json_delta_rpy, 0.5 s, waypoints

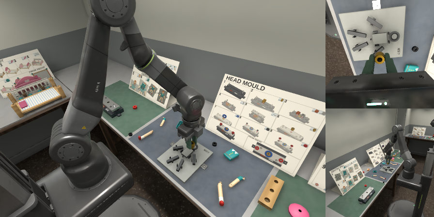R 426 -210 106, 0 -1 -100, 100 -2 0, 25. Base. Camera 35 -532 687, 50 62 -60, 72 -69 -11

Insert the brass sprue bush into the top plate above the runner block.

{"arm": {"position": {"x": -16.1, "y": 194.6, "z": 2.7}, "rotation": {"roll": 0.4, "pitch": 0.0, "yaw": 0.0}, "grip": 0.00}}
